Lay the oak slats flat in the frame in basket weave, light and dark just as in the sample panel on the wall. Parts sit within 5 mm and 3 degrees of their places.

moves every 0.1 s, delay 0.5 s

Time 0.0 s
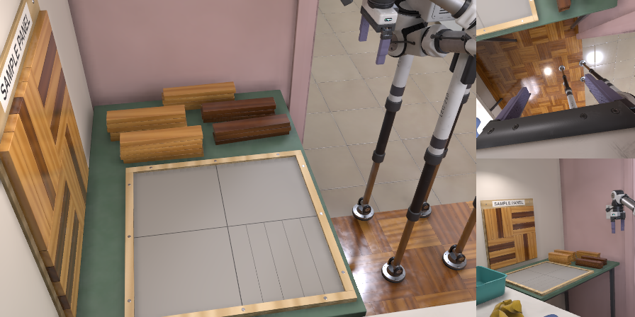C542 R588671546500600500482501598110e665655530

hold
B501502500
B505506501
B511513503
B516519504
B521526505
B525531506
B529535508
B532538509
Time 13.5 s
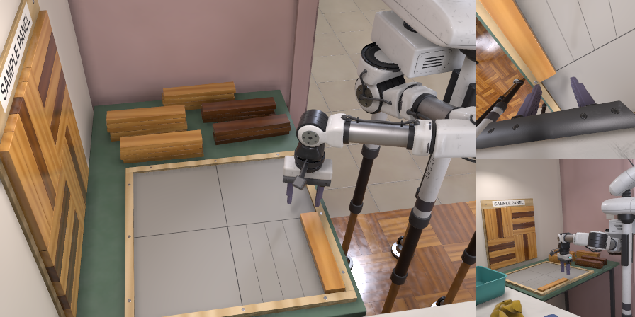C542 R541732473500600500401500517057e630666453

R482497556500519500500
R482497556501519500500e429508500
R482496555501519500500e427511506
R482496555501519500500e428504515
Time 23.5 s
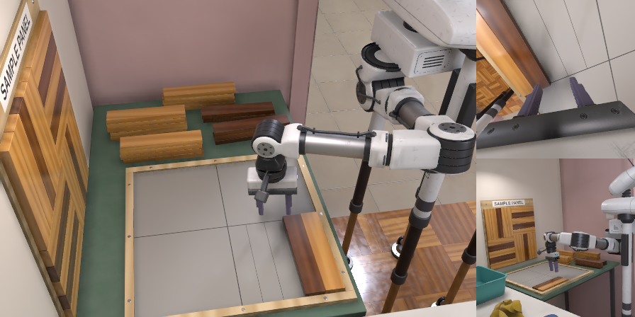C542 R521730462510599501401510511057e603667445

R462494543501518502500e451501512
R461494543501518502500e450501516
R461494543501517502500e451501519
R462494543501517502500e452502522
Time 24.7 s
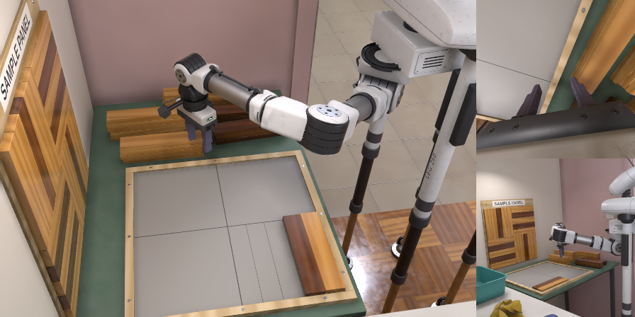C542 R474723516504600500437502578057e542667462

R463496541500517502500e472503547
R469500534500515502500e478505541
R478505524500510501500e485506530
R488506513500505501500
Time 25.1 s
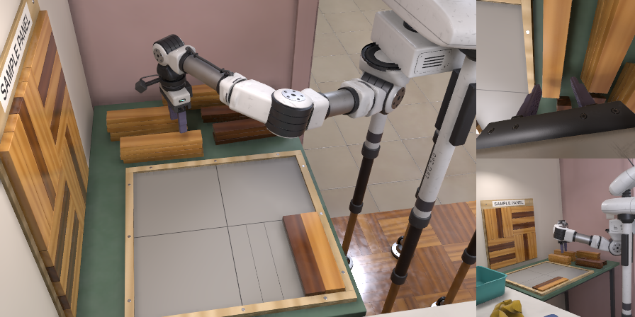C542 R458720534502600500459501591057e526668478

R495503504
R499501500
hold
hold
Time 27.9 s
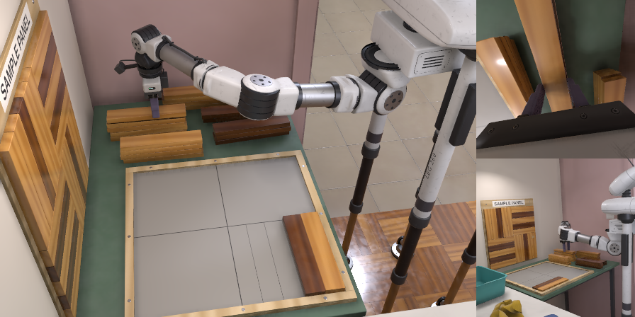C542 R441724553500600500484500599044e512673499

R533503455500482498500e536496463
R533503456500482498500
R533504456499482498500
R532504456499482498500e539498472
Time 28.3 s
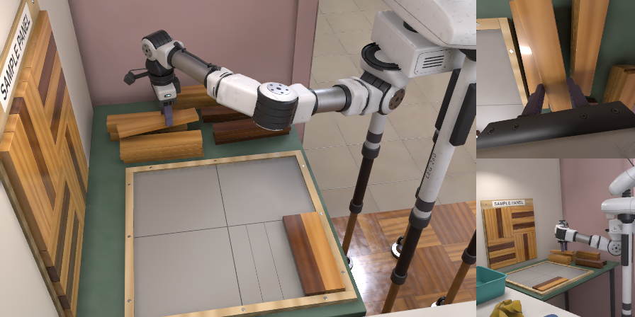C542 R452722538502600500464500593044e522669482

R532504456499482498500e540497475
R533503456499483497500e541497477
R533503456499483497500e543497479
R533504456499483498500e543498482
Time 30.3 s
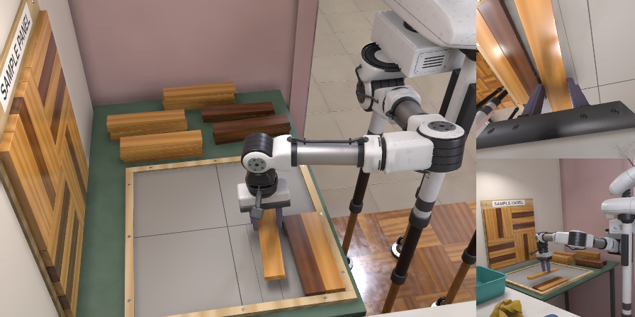C542 R520730446513599502401513492044e602666445

hold
hold
R502503501499499500500
R505507502499499501500
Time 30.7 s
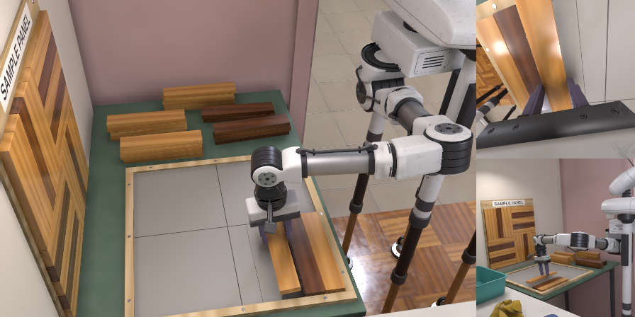C542 R523733442514599502402514486044e605667445

R506511502
R504512501
R503511500
R502508500
hold
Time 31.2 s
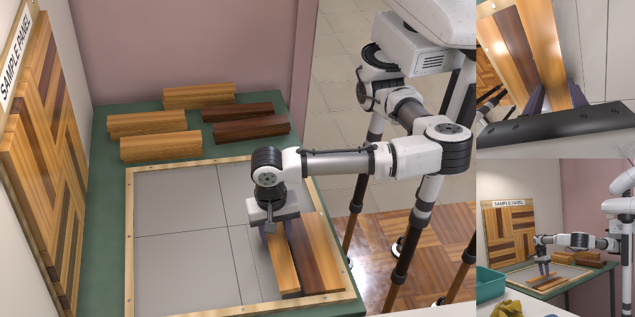C542 R524733442513599502402514485044e605667445

R501501500
hold
hold
hold
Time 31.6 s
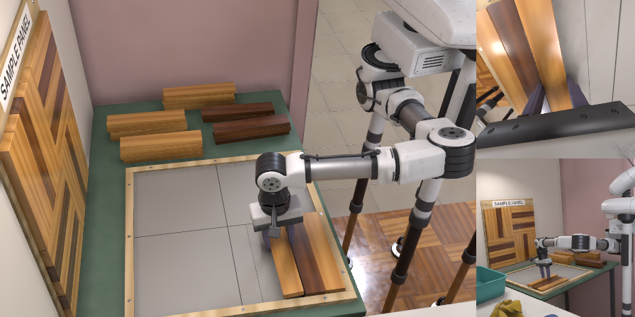C542 R525738442513599502402513485044e607670445

hold
R500500499
hold
hold
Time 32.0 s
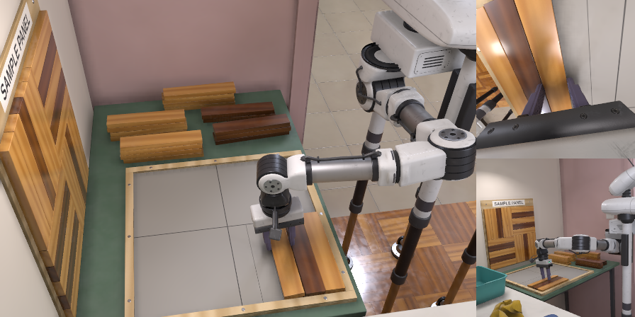C542 R526739442512599502402512485044e608670445

hold
R500501500500500500510
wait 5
R502500500
R504500501
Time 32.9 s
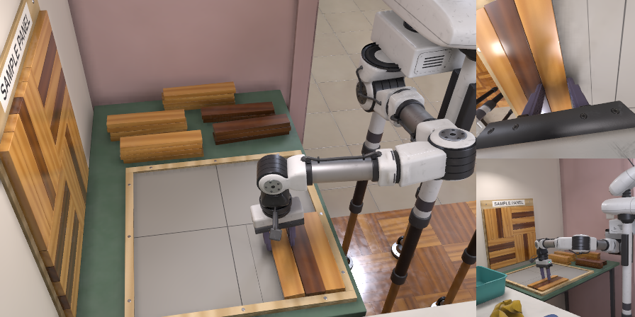C542 R526739442512599502402512485044e608671445

R505499501
R504499500
R501495502
R498488506500502500500e499491502
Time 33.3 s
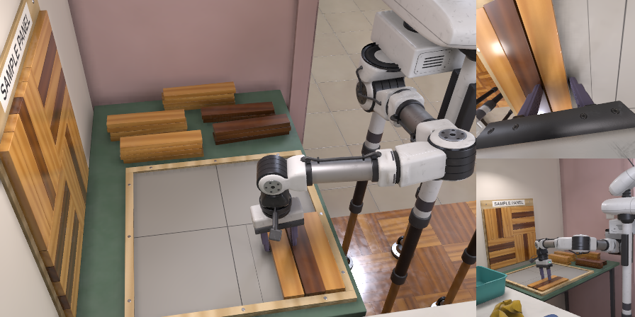C542 R526740442512599502402513485054e607671445

R496483517501507501500e498488503
R495484532502513501500
R494488544502517502503
R494493550502519502500
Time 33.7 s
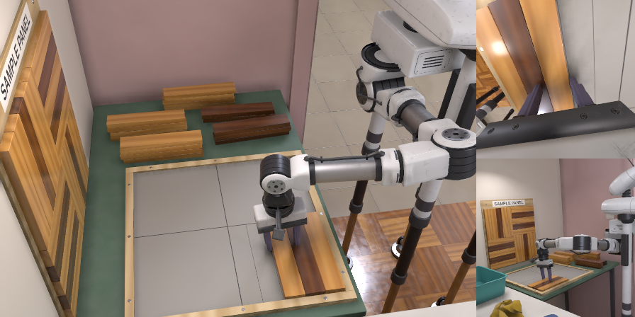C542 R528739442512599502402513485054e609671445

R495496551502520502500e491498499
R496497551502520502500e488497499
R496496551502520502500e484498499
R495497551502520501500e481500497
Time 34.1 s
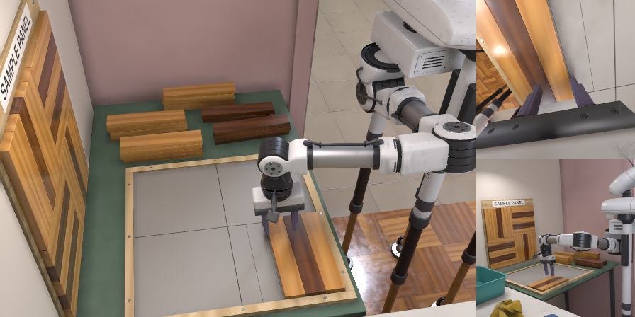C542 R526733452511599501401512498054e609667446

R495497551502520501500e475500498
R495497551502519502500e473499499
R496496551502519502500
R496496551501520502500
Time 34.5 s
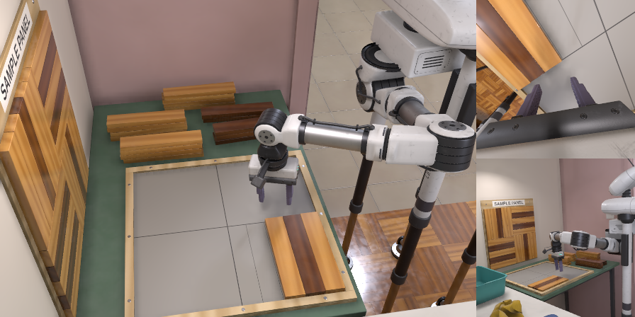C542 R524731473509600501404508526057e605666446

R495497551501520502500
R495497551501520502500e458496506
R495496551501520501500e454493510
R496496551501520501500
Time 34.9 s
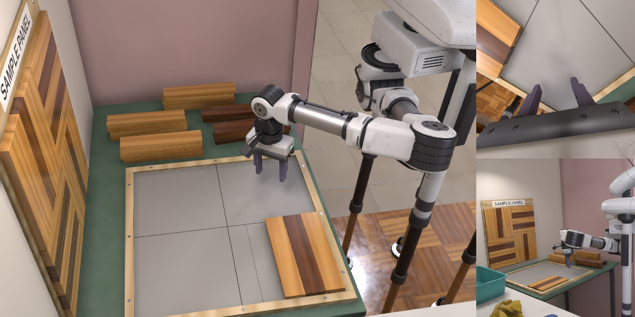C542 R522730494506600500415505553057e595666445

R496497551501520502500
R496497551501520502500
R496497550501519502500e451495525
R496498549500519501500e452493529
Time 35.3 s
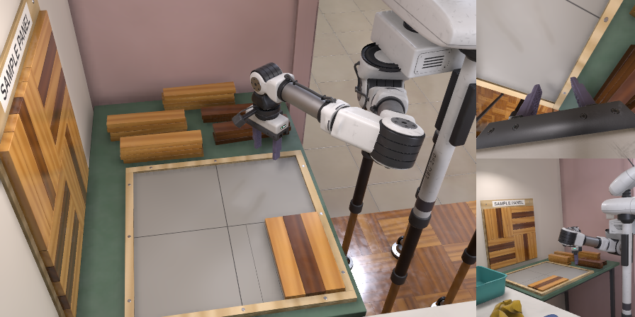C542 R521728515504600500434503575057e579665447

R496502542500516501500e459496527
R497506530501512501500
R499507516501506501500
R500504506
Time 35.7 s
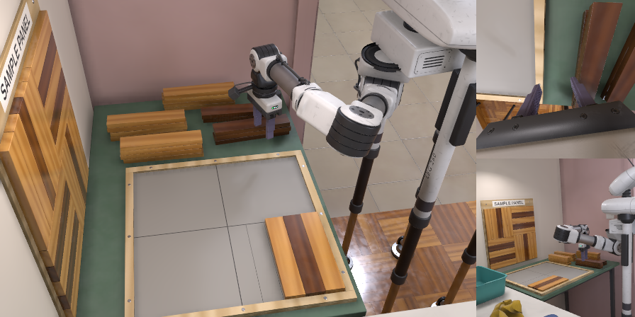C542 R519727536502600500458501591057e558663454

R500501502500501500500
hold
R500500500500500500500
R499505500
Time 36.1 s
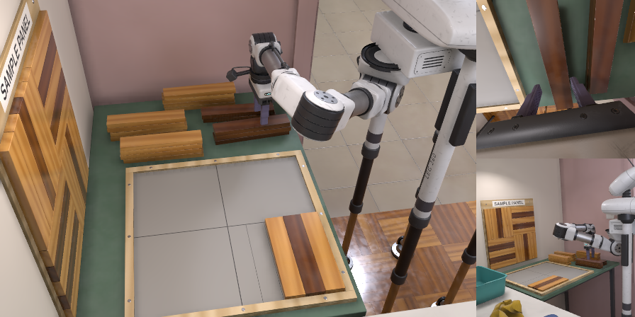C542 R518728552500600500478500598057e541661465

R499513500
R499516500
R500512500
R500506500
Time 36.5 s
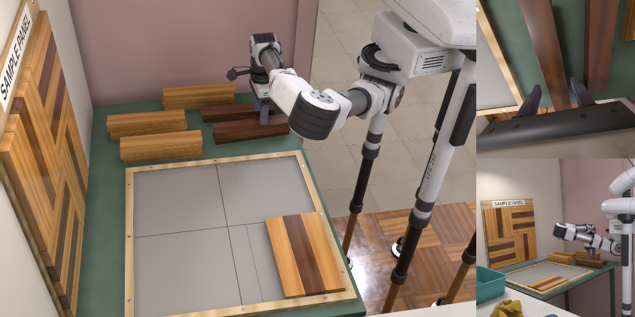C542 R518729553500600499479501598057e540662466

hold
hold
R500500500501500500478
hold
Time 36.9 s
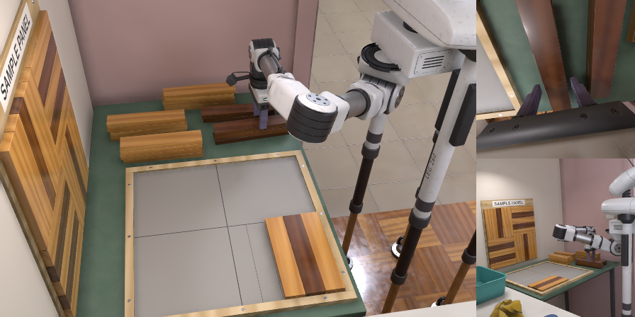C542 R517733553500600500479500598057e539664466

R500500500500500500500
hold
hold
hold
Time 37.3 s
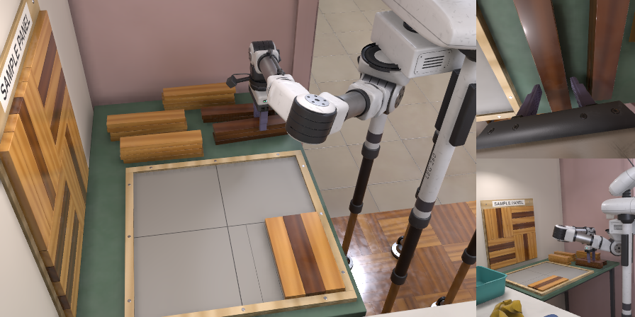C542 R517734553500600500479500598057e538664466

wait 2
R500492496500499500500
R500484489500496500500
R499484474500490499500e528492482
R498489459500484498500e540495475
R497494450500481498500e547500472
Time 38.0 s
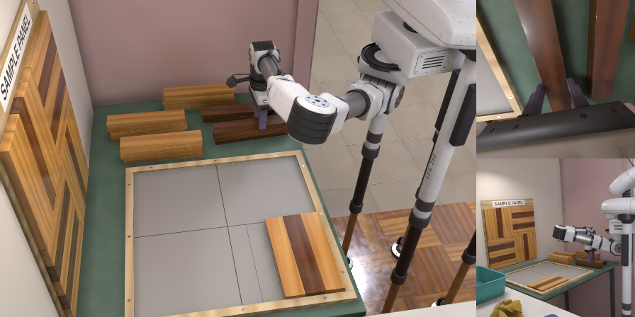C542 R517734553500600500479500598044e538665466

R498498448500481498500e548504474
R498501448499480498500e546503479
R498501448499480498500e544503483
R498501448499480498500e542503487
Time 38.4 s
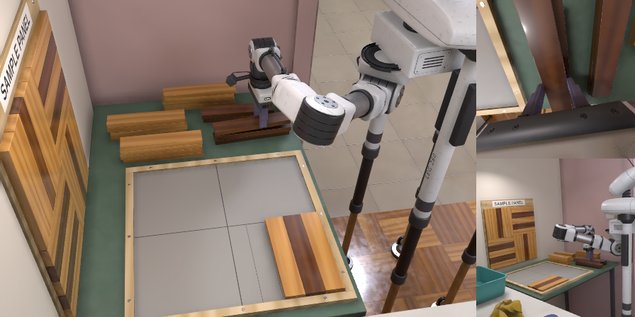C542 R517730548500600500472500596044e544663462

R498501447499481498500e539502490
R498501447498480498500e535501493
R498500448498480498500e532500495
R498500448498480498500e528500497
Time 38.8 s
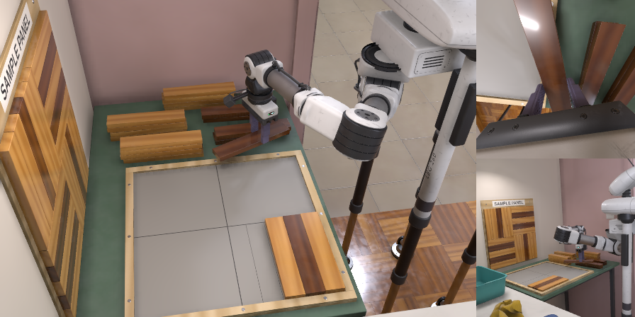C542 R516729527504600501447501585044e564664451

R498500448498481498500e524499498
R498501448498481498500e520499499
R497501448498480498500e516498500
R498501448498480498500e513499500
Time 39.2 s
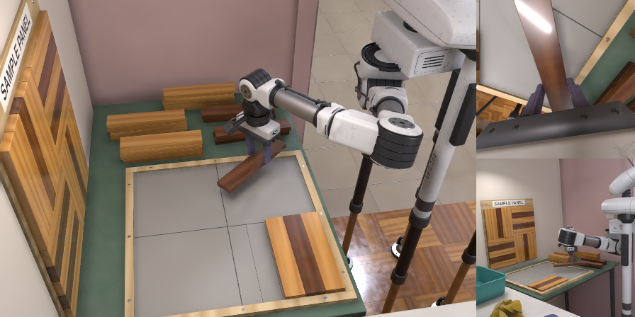C542 R515729505506600501425504566044e580665447

R498500448498480498500e510499500
R498501449498481498500e506500500
R498501449497481498500e502500500
R498501449497481498500e499500500
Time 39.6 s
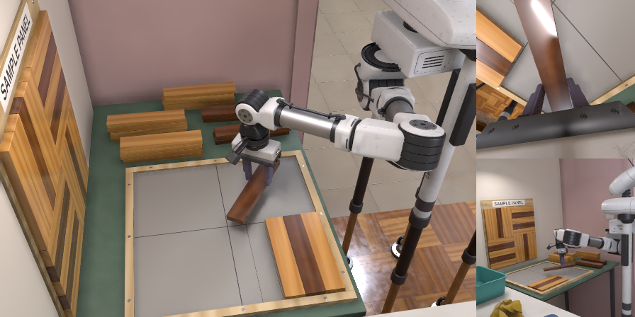C542 R514729483509600501410507542044e591665446

R498502452497482498500e497500500
R498506464498486499500
R499509477498491499500
R499507489
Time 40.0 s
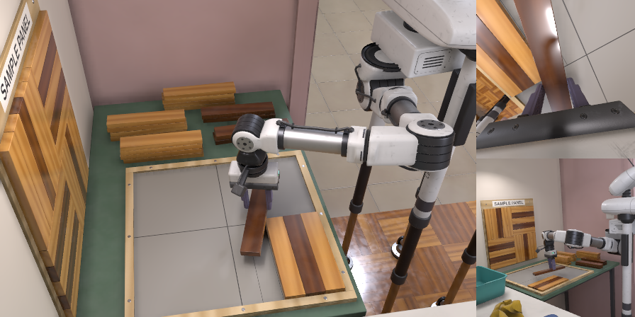C542 R513730461512599502402511514044e595665445

hold
hold
hold
hold
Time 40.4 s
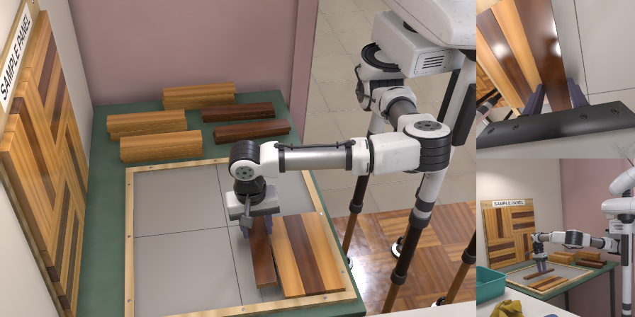C542 R512731442514599503402514489044e594666445

hold
R500499501
hold
hold
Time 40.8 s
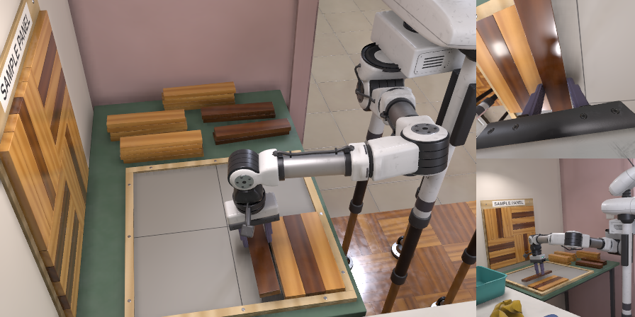C542 R512733440514599502402514486044e593667445

hold
R502503501
R503507502500499501500
R504511501
R504512500
R504511500
R503508500
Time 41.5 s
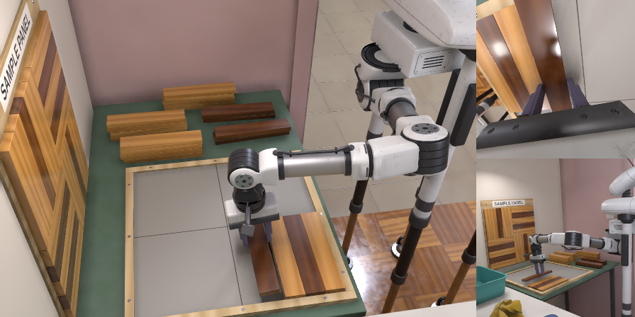C542 R512733440514599502402514486044e593667445

hold
hold
hold
R500500500500500500510
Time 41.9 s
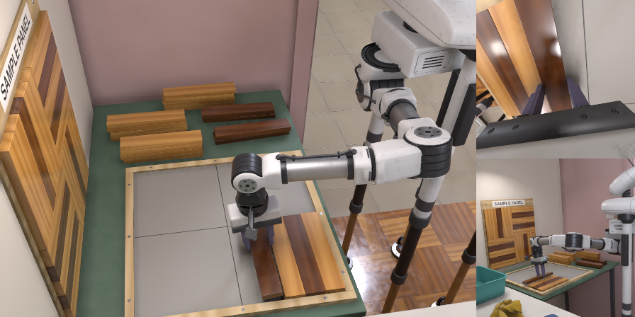C542 R514737440513599502402513485044e595669444

hold
hold
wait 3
R502500500
R505500500
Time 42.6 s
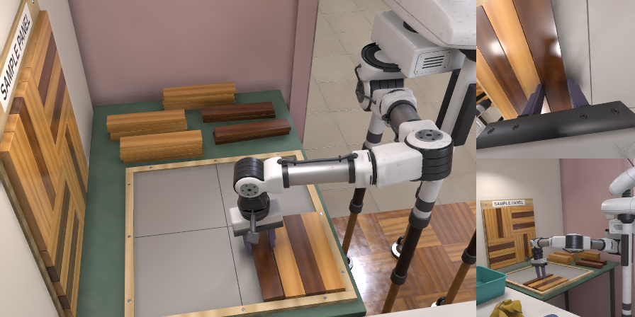C542 R514739440513599502402513485044e596670444

R506500501
R504500501
R500496502500501500500
R496488504500502500500e496491502
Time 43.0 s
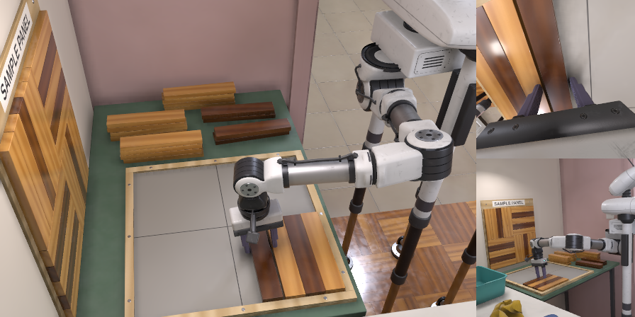C542 R514739440513599502402513485054e596670444

R488483514500506500500e489490502
R478483529501512501500e481492502
R470487541502516502503e474494502
R468491546502518502500
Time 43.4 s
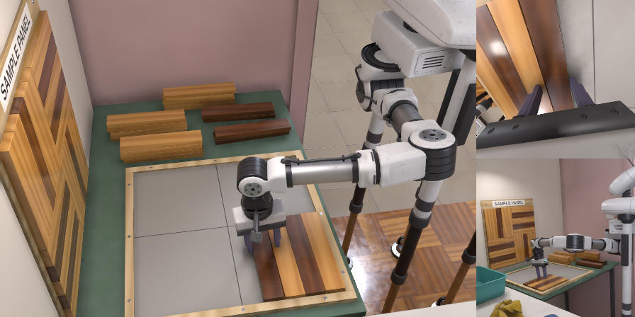C542 R516739441513599502402513485054e597670444

R467494548502519502500
R467496549502519502500
R467495549502519502500e463501506
R468495548502519502500e461499509
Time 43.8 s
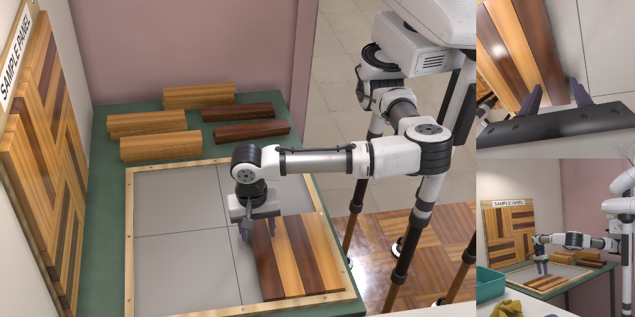C542 R512733447513599502401513494054e593667445

R468495548502519502500e458499512
R468495548502519502500e457501514
R467495548501519502500e458502516
R467495548501519502500e458504518
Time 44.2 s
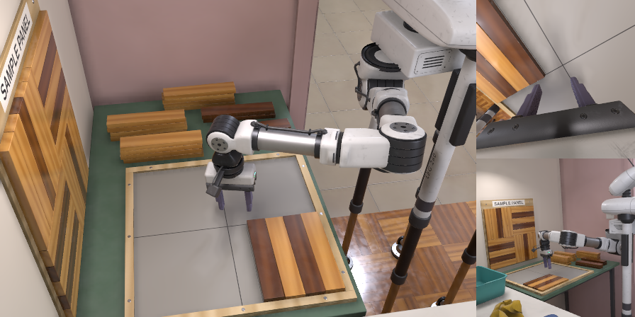C542 R498730466510599501403510521057e579667446

R468496549501519502500e458503521
R468496548501519502500e459502524
R468496548501520502500e460502527
R467495548501520502500e461503530
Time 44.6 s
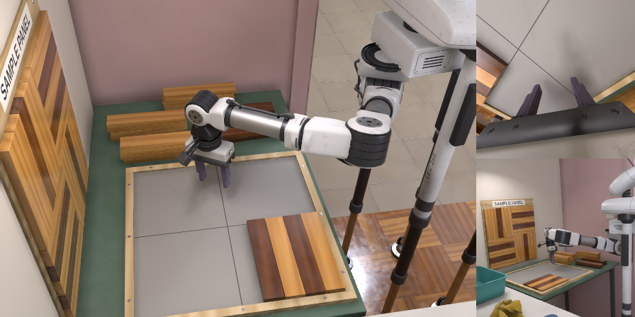C542 R485728486508600501412507547057e562667451

R467495548501519502500e462503533
R468495548501519502500e463504536
R468495548500519503500e465502539
R468495548500519503500e468502541
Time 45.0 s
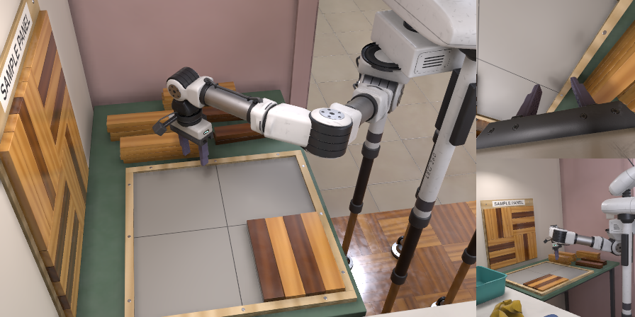C542 R471726507506600500428504570057e544668460

R468496548500519502500e471501544
R469497546500518502500
R474500539500515502500
R481505527500511502500
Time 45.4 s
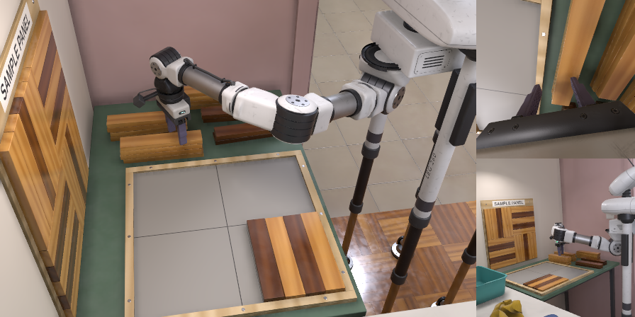C542 R458724527504600500451502587057e528669474

R489507515500506501500
hold
R499501501
R500500499500500501500
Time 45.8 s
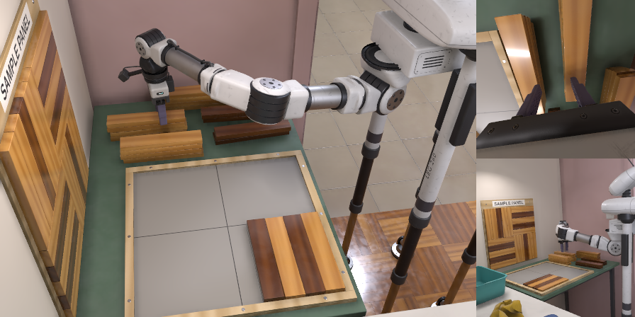C542 R446723544502600500473501596057e515670493

hold
hold
R500508499
R501516499
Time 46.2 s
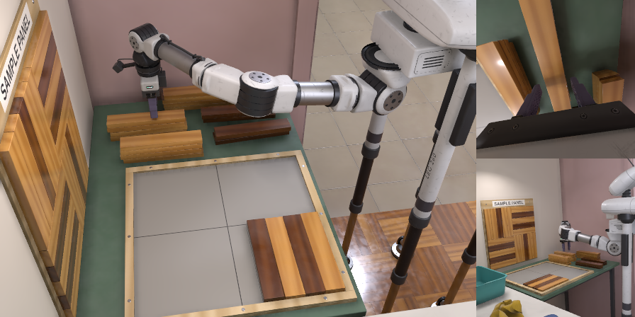C542 R439725555501600499487501599057e511673502

R501516499
R501510500
hold
hold
